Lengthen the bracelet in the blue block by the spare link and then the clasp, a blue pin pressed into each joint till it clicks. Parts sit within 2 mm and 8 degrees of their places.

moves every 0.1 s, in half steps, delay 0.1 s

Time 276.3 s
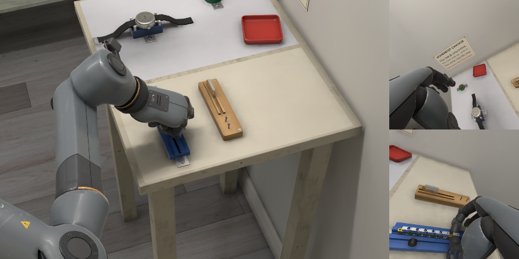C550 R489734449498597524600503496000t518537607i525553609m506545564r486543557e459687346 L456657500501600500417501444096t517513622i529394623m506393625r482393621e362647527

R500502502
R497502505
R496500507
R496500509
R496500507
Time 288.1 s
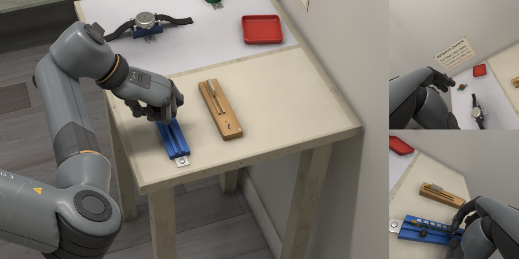C550 R483729451507600502600493494006t517532608i525564613m506544575r487540566e464684361 L456657500501600500417501444096t517513622i529394623m506393625r482393621e362647527

R524478520i500499498e509482516
R542482532500498500500i500497496e511478525
R556488543500496500500
R565496549500496500500i500498498
R567500549500496500500
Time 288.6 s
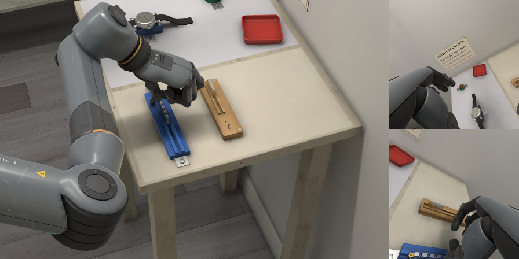C550 R496725460507600502600493496005t517532608i525562609m506544575r487540566e466680369 L456657500501600500417501444096t517513622i529394623m506393625r482393621e362647527

R562502546500496500500
R553506540502496498500
R539510529e500490529
R525510518
R512506509500498500500
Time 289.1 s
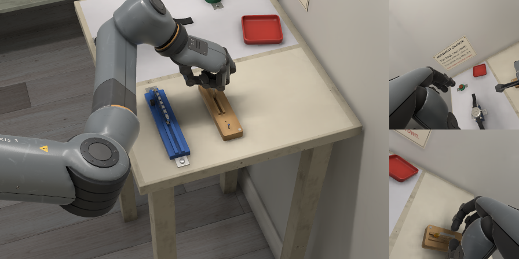C550 R509727470507600502600493498004t517532608i525561609m506544575r487540566e466677378 L456657500501600500417501444096t517513622i529394623m506393625r482393621e362647527

hold
hold
hold
R500516500
R500530500500502500500
R498526500
